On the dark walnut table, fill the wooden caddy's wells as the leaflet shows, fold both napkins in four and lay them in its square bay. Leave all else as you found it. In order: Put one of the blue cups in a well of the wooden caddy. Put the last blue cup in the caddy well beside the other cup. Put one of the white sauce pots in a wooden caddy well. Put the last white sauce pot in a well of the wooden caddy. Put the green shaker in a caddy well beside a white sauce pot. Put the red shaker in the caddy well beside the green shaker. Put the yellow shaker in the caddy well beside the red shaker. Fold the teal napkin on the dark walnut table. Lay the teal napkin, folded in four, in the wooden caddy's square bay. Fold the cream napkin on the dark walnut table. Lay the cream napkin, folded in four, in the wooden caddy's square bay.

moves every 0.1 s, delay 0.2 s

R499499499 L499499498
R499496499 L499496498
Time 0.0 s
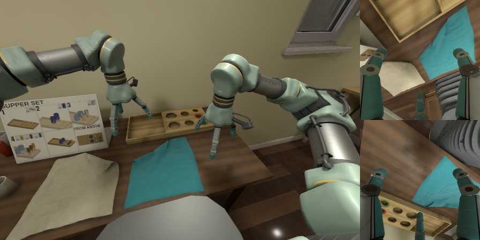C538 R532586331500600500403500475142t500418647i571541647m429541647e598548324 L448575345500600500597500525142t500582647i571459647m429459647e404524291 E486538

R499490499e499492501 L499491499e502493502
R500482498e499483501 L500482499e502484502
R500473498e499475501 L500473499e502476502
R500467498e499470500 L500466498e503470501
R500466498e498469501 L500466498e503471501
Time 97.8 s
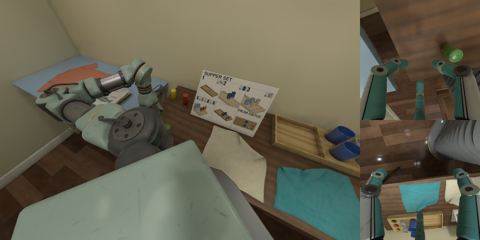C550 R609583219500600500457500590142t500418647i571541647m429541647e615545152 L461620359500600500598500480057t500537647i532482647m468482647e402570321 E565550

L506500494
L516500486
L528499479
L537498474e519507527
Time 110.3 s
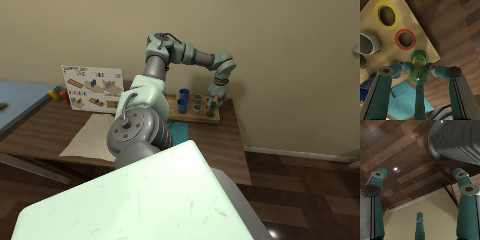C550 R608583219500600500457500590142t500418647i571541647m429541647e613545152 L546624380500600500598500480031t500521646i522487646m479488646e478546371 E565550

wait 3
L500499499
L500501499
L500503499
L500504499t501480490i473516483m525514485
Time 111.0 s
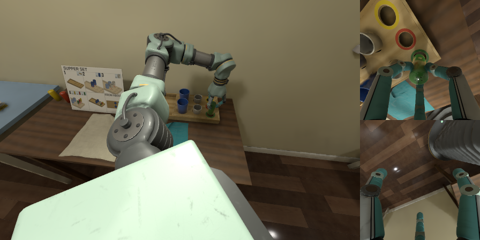C550 R608583219500600500457500590142t500418647i571541647m429541647e614545152 L546624381500600500598500480031t500521646i522487646m479488646e478546371 E565550

L500504499
L500505498
L499505498
L499505498
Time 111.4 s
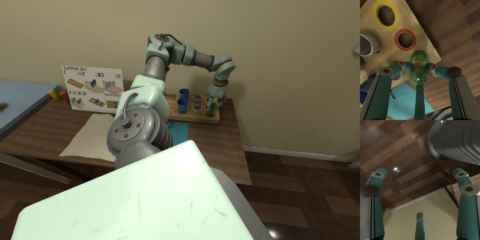C550 R608583219500600500457500590142t500418647i571541647m429541647e614545152 L546626381500600500598500480031t500521646i521487646m479488646e479547371 E565550

L499505499
L500505499
L500505499
L500505499
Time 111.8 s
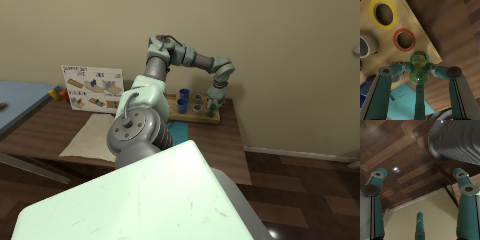C550 R608583219500600500457500590142t500418647i571541647m429541647e614545152 L546628381500600500598500480031t500521646i521487646m479488646e479548371 E565550

L499505499
L499505499
L499505498
L499505498
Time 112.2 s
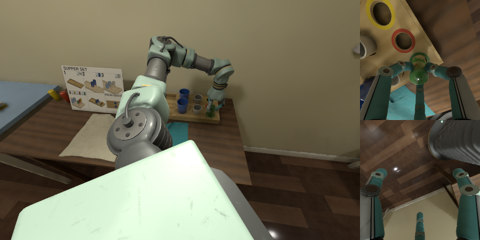C550 R608583219500600500457500590142t500418647i571541647m429541647e614545152 L546630381500600500598500480031t500521646i521487646m479488646e480549372 E565550

L499505499
L500505499
L500505499
L500504499
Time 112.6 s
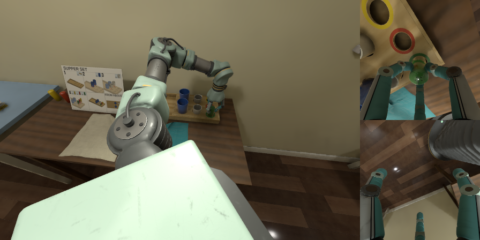C550 R608583219500600500457500590142t500418647i571541647m429541647e614545152 L546633381500600500598500480031t500521646i521487646m479488646e480550372 E565550

L499503499
L499498499
hold
hold
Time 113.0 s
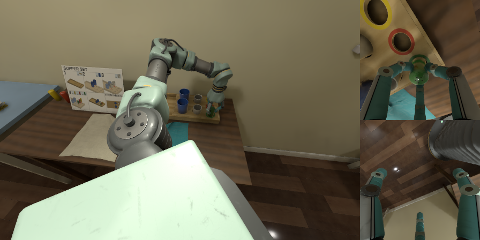C550 R608583219500600500457500590142t500418647i571541647m429541647e614545153 L547634381500600500598500480031t500521646i521487646m479488646e481550372 E565550

hold
hold
hold
Lt501485493i479513489m520510490
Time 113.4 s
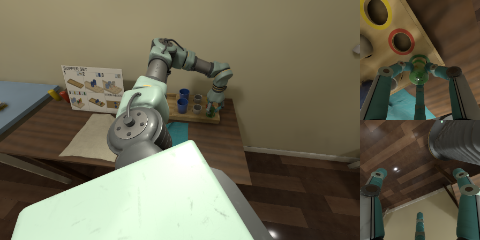C550 R608583219500600500457500590142t500418647i571541647m429541647e614545152 L546634381500600500598500480031t500521646i521487646m479488646e480550372 E565550

Lt500495498i493505497m507504497
Lt500501500i501500500m499500500
Lt500502500i501499500m498499500
Lt500503500i502499500m498499500
Lt500504500i503498500m497498500
Lt500509500i507496500m493496500
Li505498500m495497500
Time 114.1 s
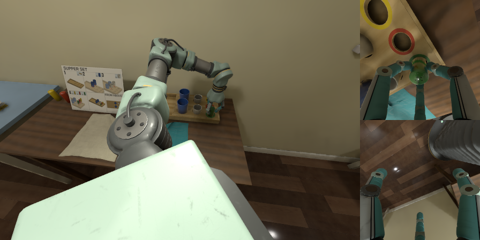C550 R608583219500600500457500590142t500418647i571541647m429541647e614545152 L546634381500600500598500480039t500526647i524485647m476486646e480550372 E565550

hold
hold
hold
hold
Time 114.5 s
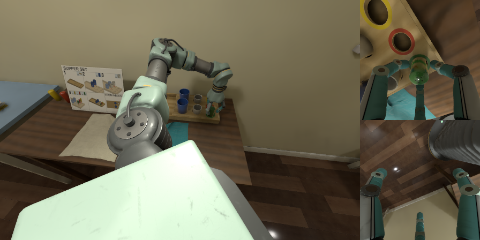C550 R608583219500600500457500590142t500418647i571541647m429541647e614545152 L546634381500600500598500480051t500533647i529483647m471483646e480550372 E565550

L499491499
L499481498
L499463498500499500500
L498449497500498500500t500504500i503498500m497498500
L495444493500495500500
L490448488500491500500
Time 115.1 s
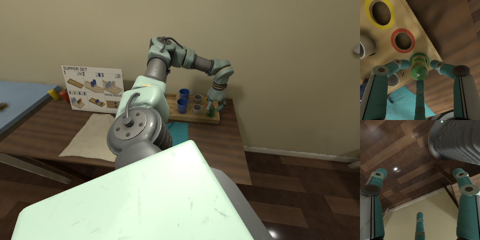C550 R608583219500600500457500590142t500418647i571541647m429541647e613545152 L546627380500600500598500480051t500533647i529483647m471483646e478547371 E565550

L485460481500487500500
L480472475500483500500
L476484469500480501500
L474492467500479501500
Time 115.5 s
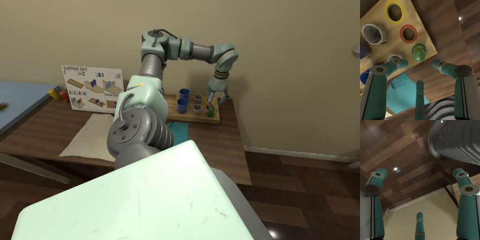C550 R608583219500600500457500590142t500418647i571541647m429541647e614545152 L543611377501600500600499491058t500537647i532481647m468482646e472544371 E565550

L477496471500482501500
L483498479500486500500
L490498487
L495499493
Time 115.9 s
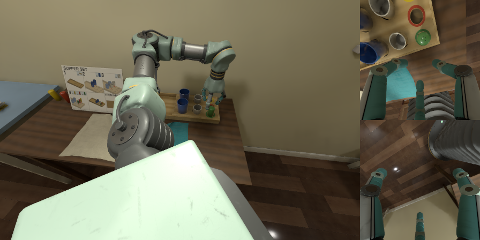C550 R608583219500600500457500590142t500418647i571541647m429541647e614545152 L536609367500600500599500513058t500537647i532481647m468482646e465546370 E565550

hold
hold
hold
hold
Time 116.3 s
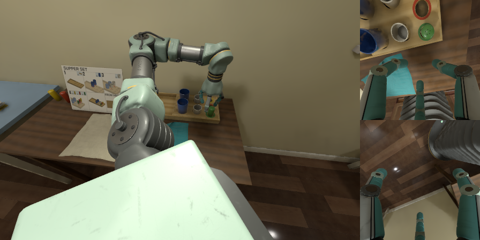C550 R608583219500600500457500590142t500418647i571541647m429541647e614545152 L534609365500600500598500518058t500537647i532481647m468482646e464546370 E565550

B496503501
B488508504
B479514507
B472520509
B464526512
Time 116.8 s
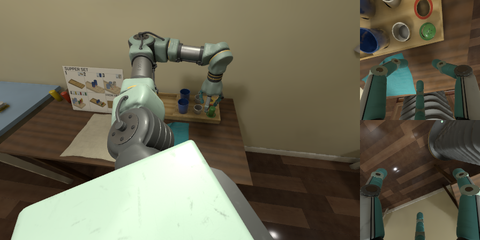C550 R607584219499600500457499590142t500418647i571541647m429541647e610545153 L533609365499600500598501517058t500537647i532481647m468482646e459546370 E565550

B458530514
B453533515
B449535516
B446537518
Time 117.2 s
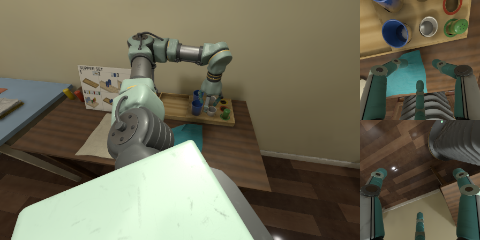C550 R607583219500600500457500590142t500418647i571541647m429541647e610545153 L533608364500600500598500517058t500537647i532481647m468482646e459546370 E565550

B444538519
B444539518
B446538518
B449536517
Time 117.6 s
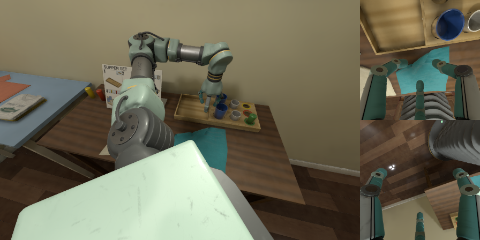C550 R608583219500600500457500590142t500418647i571541647m429541647e610545154 L534609364500600500598500517058t500537647i532481647m468482646e459546370 E565550

B452533516
B457530514
B463525512
B470521510
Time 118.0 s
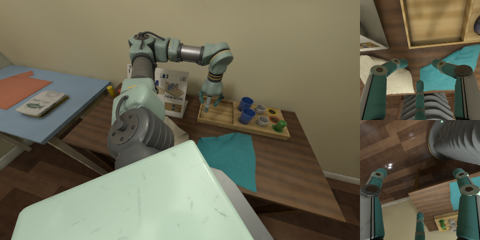C551 R608583219500600500457500590142t500418647i571541647m429541647e612545153 L535609364500600500598500517058t500537647i532481647m468482646e462546370 E565550

B478515507
B487510504
B494504502
B495504502
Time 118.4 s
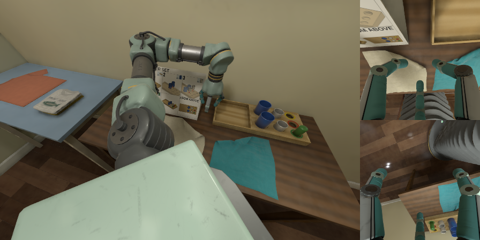C550 R609583219500600500457500590142t500418647i571541647m429541647e615545152 L535609364500600500598500517058t500537647i532481647m468482646e466546370 E565550

B491509504
B483518506
B475525509
B468531512
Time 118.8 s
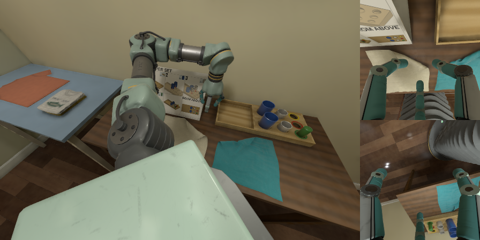C550 R607584219499600500457499590142t500418647i571541647m429541647e610545154 L533609365499600500598501517058t500537647i532481647m468482646e459546371 E565550

B463536514
B459541515
B455544517
B453545518
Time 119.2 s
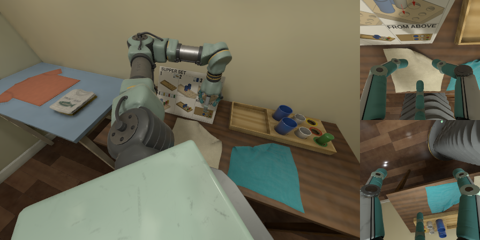C550 R607583219500600500457500590142t500418647i571541647m429541647e611545154 L534608364500600500598500518058t500537647i532481647m468482646e459546371 E565550

B452546518
B451547518
B452547518
B455544517
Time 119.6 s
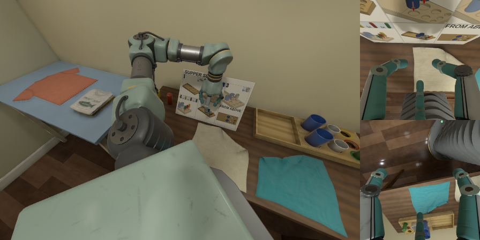C550 R608583219500600500457500590142t500418647i571541647m429541647e610545154 L534609365500600500598500517058t500537647i532481647m468482646e459546371 E565550

B458541516
B462536514
B468531512
B474525510
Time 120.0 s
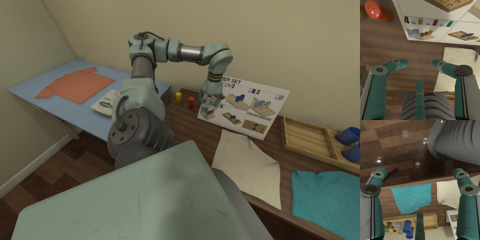C551 R608583219500600500457500590142t500418647i571541647m429541647e612545153 L535609364500600500598500517058t500537647i532481647m468482646e462546370 E565550

B481519508
B488512505
hold
hold
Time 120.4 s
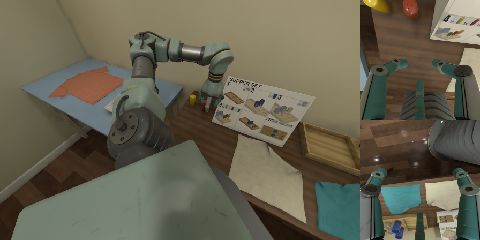C550 R609583219500600500457500590142t500418647i571541647m429541647e615545152 L535609364500600500598500517058t500537647i532481647m468482646e465546370 E565550

hold
hold
hold
hold
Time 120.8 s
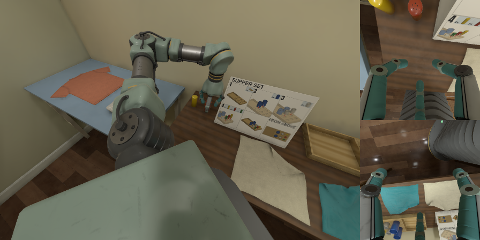C550 R608583219499600500457500590142t500418647i571541647m429541647e613545152 L534609365500600500598500517058t500537647i532481647m468482646e464546370 E565550

hold
hold
hold
hold
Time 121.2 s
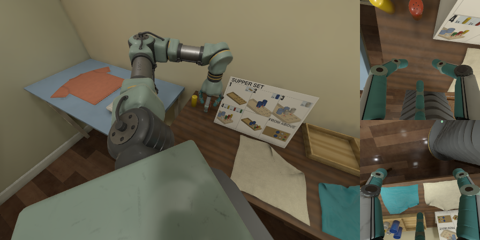C550 R608583219500600500457500590142t500418647i571541647m429541647e614545152 L534609365500600500598500517058t500537647i532481647m468482646e464546370 E565550

hold
hold
hold
L499491499
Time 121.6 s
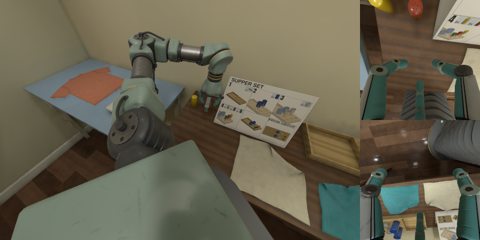C550 R608583219500600500457500590142t500418647i571541647m429541647e614545152 L534609365500600500598500517058t500537647i532481647m468482646e464546370 E565550

L500482499
L500465499
L500451499
L500440501500499500500
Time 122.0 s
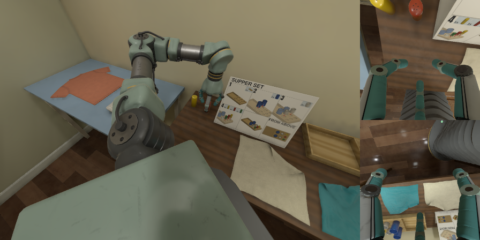C550 R608583219500600500457500590142t500418647i571541647m429541647e614545152 L534606365500600500598500517058t500537647i532481647m468482646e464545370 E565550

L501438504
L503444512500498500500
L506453521500496500500
L510466534500494500500
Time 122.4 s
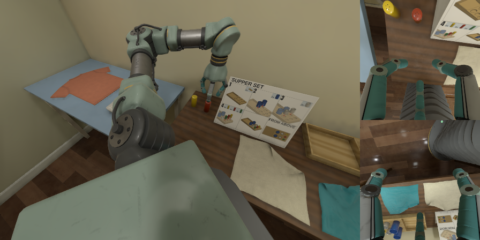C550 R608583219500600500457500590142t500418647i571541647m429541647e614545152 L535587366500600500598500518058t500537647i532481647m468482646e465539369 E565550

L513479545500493500500
L514494551500493501500
L514507551501493500500
L512521544501494500500
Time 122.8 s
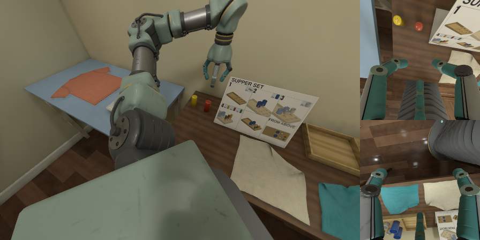C550 R608583219500600500457500590142t500418647i571541647m429541647e614545152 L538577378500600499597500525058t500537647i532481647m468482646e471534369 E565550

L510533535501495500500
L507546524501496500500e512514503
L504556516
L502563510501498499500
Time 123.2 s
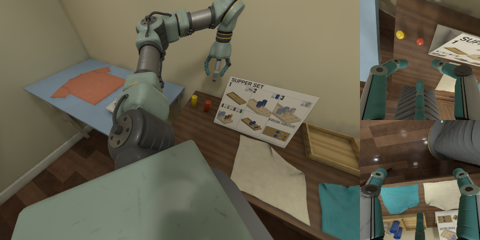C550 R608583219500600500457500590142t500418647i571541647m429541647e614545152 L542585392500600499595501531058t500537647i532481647m468482646e476536370 E565550

L501566507
L501565505
L501562504500499500500
L500549503
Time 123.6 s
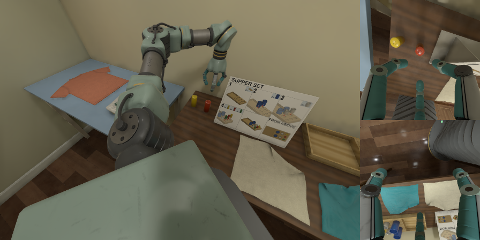C550 R608583219500600500457500590142t500418647i571541647m429541647e614545152 L543605396500600500594500533058t500537647i532481647m468482646e477544371 E565550

L500535501
L500518500501499499500
hold
hold
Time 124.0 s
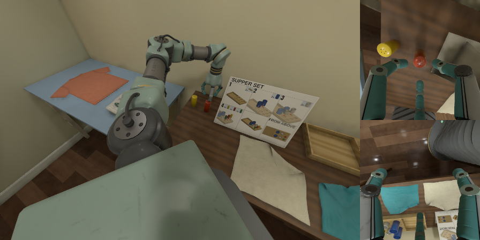C550 R608583219500600500457500590142t500418647i571541647m429541647e613545152 L543622398499600499594501534058t500537647i532481647m468482646e479550371 E565550

L499499499
hold
hold
hold
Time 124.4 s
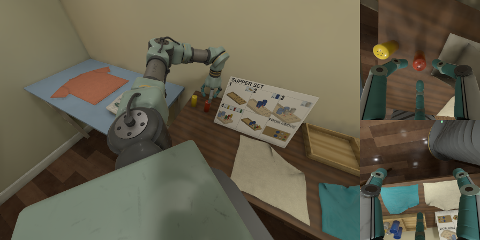C550 R608583219500600500457500590142t500418647i571541647m429541647e614545152 L543623398500600500594500534058t500537647i532481647m468482646e479550372 E565550

hold
L500498498
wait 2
L500501497
L499506497
L499514496
L499521496
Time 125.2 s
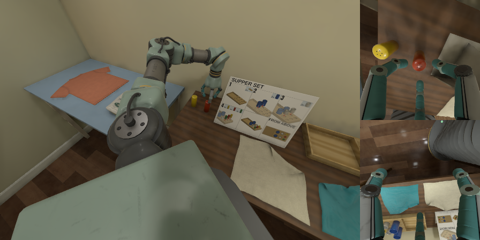C550 R608583219500600500457500590142t500418647i571541647m429541647e614545152 L543624397500600500594500534058t500537647i532481647m468482646e479550372 E565550

L499525496
L499524497500500500500
L499519498
L500512499
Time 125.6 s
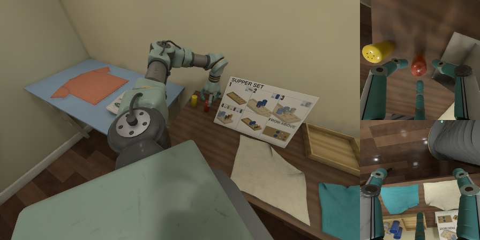C550 R608583219500600500457500590142t500418647i571541647m429541647e614545152 L543632397500600500594500534058t500537647i532481647m468482646e480553372 E565550

L500506499500500500500
hold
hold
Lt500496500i496502500m503502500
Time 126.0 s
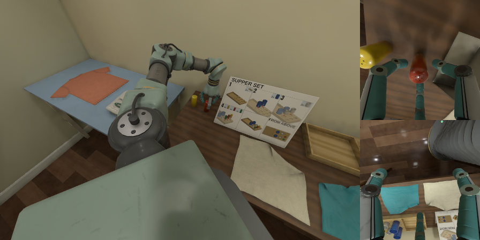C550 R608583219500600500457500590142t500418647i571541647m429541647e614545152 L543635397500600500594500534058t500537647i532481647m468482646e481555372 E565550

Lt500495500i496503500m504502500
Lt500495500i496503500m504502500
Lt500495500i496503500m504502500
Lt500495500i496502500m504502500
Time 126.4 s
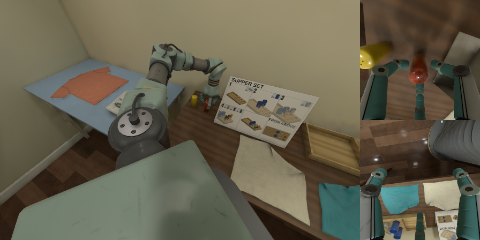C550 R608583219500600500457500590142t500418647i571541647m429541647e614545152 L543635397500600500594500534050t500533647i528484647m471483646e481555372 E565550

Lt500495500i495502500m504502500
Lt500495500i495502500m504502500
Lt500495500i496503500m504502500
Lt500495500i496503500m504502500
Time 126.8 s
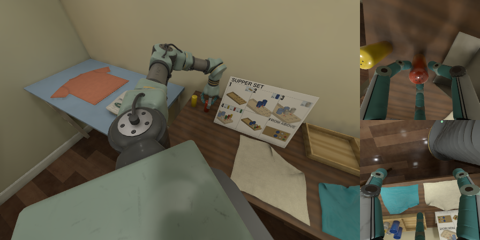C550 R608583219500600500457500590142t500418647i571541647m429541647e614545152 L543635397500600500594500534039t500526646i524486647m476486646e481555372 E565550

Lt500501500i500501500m504502500
Lt500496498i493504497m505504498
Lt500487494i483510491m515509492
Lt500479490i474514485m523514486
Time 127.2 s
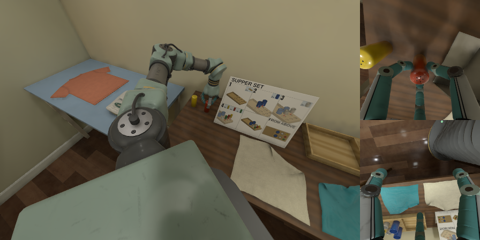C550 R608583219500600500457500590142t500418647i571541647m429541647e614545152 L543635397500600500594500534035t500525647i522488647m478487647e481555372 E565550

Lt500478489i474515484m525514485
Lt500479490m524514486
L499495498
L499491498
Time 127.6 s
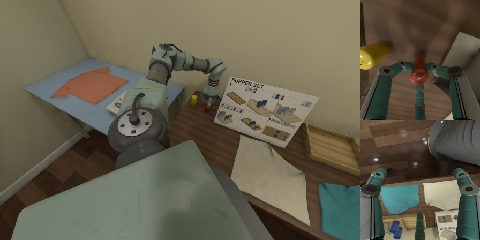C550 R608583219500600500457500590142t500418647i571541647m429541647e614545152 L543636397500600500594500534032t500523646i521488646m479488646e481555372 E565550

L499484499
L499478499
L499476499
L500478499
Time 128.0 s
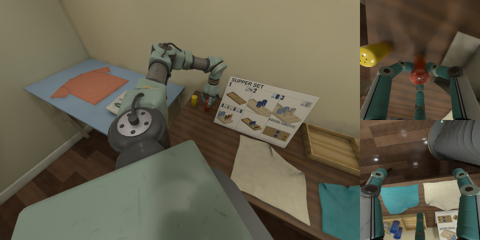C550 R608583219500600500457500590142t500418647i571541647m429541647e614545152 L543632397500600500594500534032t500523646i521488646m479488646e480553372 E565550

L499485498
L499491498
hold
L500497499
